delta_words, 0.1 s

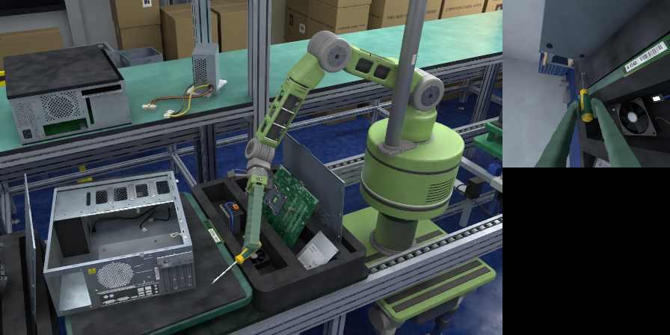R 0 935 1044, -9 51 -85, -24 82 52, 28. Camera 1846, 0 53 85, 100 0 0

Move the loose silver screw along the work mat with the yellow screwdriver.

R left 4 up 1 away 7 tipaway 2 cw 2 tipleft 1 close 28
